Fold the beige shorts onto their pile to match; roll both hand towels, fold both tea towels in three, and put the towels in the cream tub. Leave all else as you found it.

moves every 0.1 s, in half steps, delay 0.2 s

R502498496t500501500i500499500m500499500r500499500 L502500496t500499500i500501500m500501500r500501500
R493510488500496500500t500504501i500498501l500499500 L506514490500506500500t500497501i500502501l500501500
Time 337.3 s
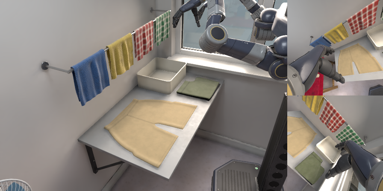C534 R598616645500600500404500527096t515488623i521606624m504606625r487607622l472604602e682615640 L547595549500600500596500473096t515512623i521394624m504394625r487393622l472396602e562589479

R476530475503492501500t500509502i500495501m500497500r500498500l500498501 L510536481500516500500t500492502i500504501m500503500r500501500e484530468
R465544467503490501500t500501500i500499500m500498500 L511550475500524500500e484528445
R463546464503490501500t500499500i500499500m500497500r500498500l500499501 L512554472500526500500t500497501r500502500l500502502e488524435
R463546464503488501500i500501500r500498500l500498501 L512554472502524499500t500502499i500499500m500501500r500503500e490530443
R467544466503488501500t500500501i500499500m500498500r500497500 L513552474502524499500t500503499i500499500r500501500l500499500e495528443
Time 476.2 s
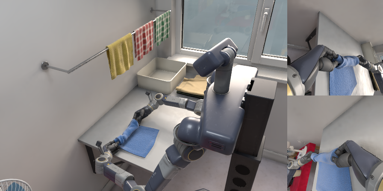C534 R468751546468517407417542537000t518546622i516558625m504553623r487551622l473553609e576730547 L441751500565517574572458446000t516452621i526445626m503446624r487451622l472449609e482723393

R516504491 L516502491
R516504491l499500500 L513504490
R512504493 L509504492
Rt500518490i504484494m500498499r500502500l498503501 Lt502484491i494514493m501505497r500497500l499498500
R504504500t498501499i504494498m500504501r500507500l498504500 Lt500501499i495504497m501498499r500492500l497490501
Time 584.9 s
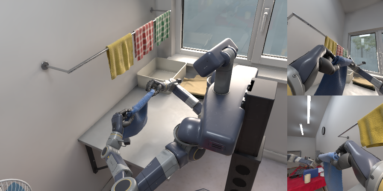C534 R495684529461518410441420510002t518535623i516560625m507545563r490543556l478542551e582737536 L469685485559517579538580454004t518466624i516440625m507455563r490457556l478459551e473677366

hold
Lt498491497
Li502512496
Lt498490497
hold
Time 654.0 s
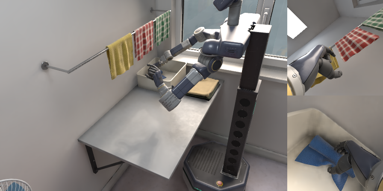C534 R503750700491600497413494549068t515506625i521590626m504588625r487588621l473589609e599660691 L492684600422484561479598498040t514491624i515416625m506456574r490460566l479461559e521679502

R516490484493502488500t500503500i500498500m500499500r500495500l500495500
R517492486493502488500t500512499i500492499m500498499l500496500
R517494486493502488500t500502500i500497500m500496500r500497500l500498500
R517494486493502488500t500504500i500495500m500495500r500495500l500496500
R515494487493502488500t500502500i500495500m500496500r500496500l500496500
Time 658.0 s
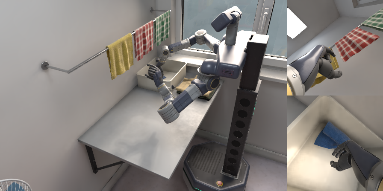C534 R517747688526593475422536551019t515530624i521564625m504564625r487565622l473567609e600667694 L492684600422484561479598498040t514491624i515416625m506456574r490460566l479461559e518694495

R508496509502500503500t500497500i500502500m500502500r500502500l500502500 L511506515493500488500t501499500i500501500
R514490520505500509500t500496500i500504500m500504500r500504500l500504500 L519510533485498474500
R517490525505500513500t500496500m500504500 L522510543481498472500t500494500i500505500m500500499
R516494523505500513500t500497500i500503500m500504500r500503500l500503500 L523514544481498472500t500497500i500503500m501500500
R515496521506500510500t500497500i500503500m500503500r500503500l500502500 L521516544481498472500t500497500i500503500m500500499
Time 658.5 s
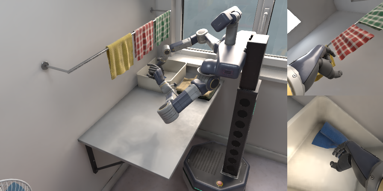C534 R518746691522595477420531552025t515527624i521567625m504567625r487568622l473570609e603666695 L494686605421499561491599491038t515490624i515417625m506456574r490460566l479461559e518695496

R512496521506500510500t500496500i500504500m500503500r500503500l500503500 L517518546481500472500t500493499i500508499m500500498r500500498l500500498
R512496521506500510500m500503500r500503500l500503500 L516518548484500472500t500499500i500502500m499500500r499500500l500501500e482514552
R512498521506500510500 L519520549484498472500t500495500i500506500m500500499r500500499l500500499e481512562
R509500520506500510500 L517522550481498472500t500500501i500499500m500500502r500500501l500500501
R508502518504500511500 L517522553481498472500t500498500i500501500
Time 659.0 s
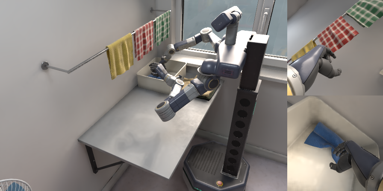C534 R521745698512598482418519553035t515522624i521572625m504572625r487572622l473574609e612665698 L499692619424530558519595474028t515483624i515424625m506456573r490460565l479461559e514700507

R507506517504500511500 L515524554480498470500
R507508519506500510500 L516528555477498469500i500500501e484496581
R506510518506500510500 L514530559477498469500t500495500i500504500m500500499e486488584
R505512516506502510500 L513530562478498471500t500498500i500503500m500500499e493490583
R503514517506502510500 L511532563478498471500t500496499i500505499e499490582
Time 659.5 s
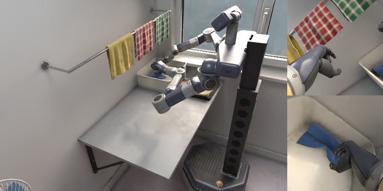C534 R523747704501599487416508554035t515522624i521572625m504572625r487573622l473575609e618666699 L503701634437561547545579457026t515481624i515424626m506456574r490460566l479461559e510703527

R503516517506500510500 L509536567477498469500t500499500i500502500m500500501e503488581
R502518515506500510500 L508538569477498469500t500497500i500504500m500500501e509486580
R501518513505500509500 L508534565481500472500t500493499i501507499m500500498r500500498l500500498e513488571
R502512508503500505500 L506520538490500483500t500501500i500499500m500500501r500500501l500500501e508490542
L503506510497500495500i500497500m500500501r500500501l500500501e503496512
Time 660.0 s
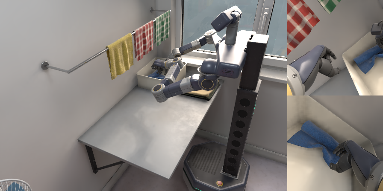C534 R523752709492599493416497555035t515522624i521572625m504572625r487573622l473575609e622670699 L506712653458586530565551444018t515477624i515430625m506457574r490460566l479461559e510699551

hold
hold
hold
hold
R499498498 L499500498
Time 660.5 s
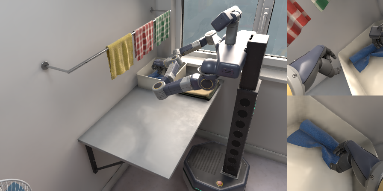C534 R523753710490599493416495554035t515522624i521572625m504572625r487573622l473575609e623672700 L507714656462589527568546443021t515478624i516428625m506457574r490460566l478461560e512698556

R499498498 L498500497
hold
hold
hold
R502510499
R503520501
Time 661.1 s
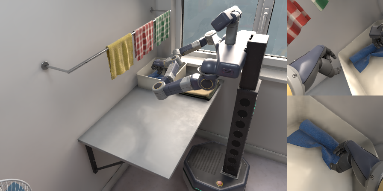C534 R522753710490599493416495554035t515522624i521572625m504572625r487573622l473575609e622672700 L506714656462589527567546443021t515478624i516428625m506457574r490460566l478461560e512698556

R501520502
R500516500
R501514497
R502510499
R502508499
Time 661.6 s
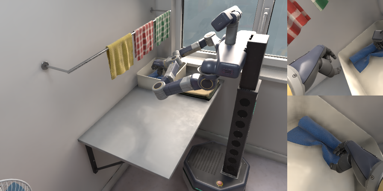C534 R522757710490599493416495554035t515522624i521572625m504572625r487573622l473575609e622675699 L506714656462589527567546443021t515478624i516428625m506457574r490460566l478461560e512698556

R501506497
R502506496
L499500498
Rt500499500
hold
